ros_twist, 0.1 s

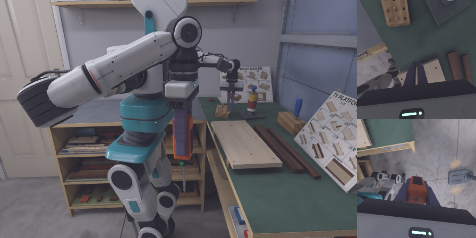R 298 -421 283, -1 0 -100, -1 -100 0, 42. L 387 391 111, 0 0 -100, 100 3 0, 6. Base. Camera 412 -894 542, -24 90 -36, 97 25 -2

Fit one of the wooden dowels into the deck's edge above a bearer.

right_twist: {linear: {x: 0.000, y: 0.000, z: 0.000}, angular: {x: 0.00, y: 0.00, z: 0.00}}
right_gripper: {position: 0.032}
left_twist: {linear: {x: 0.027, y: -0.240, z: -0.002}, angular: {x: 0.00, y: 0.00, z: 0.00}}
left_gripper: {position: 0.000}
cmd_vel: {linear: {x: 0.000, y: 0.000}, angular: {z: 0.00}}
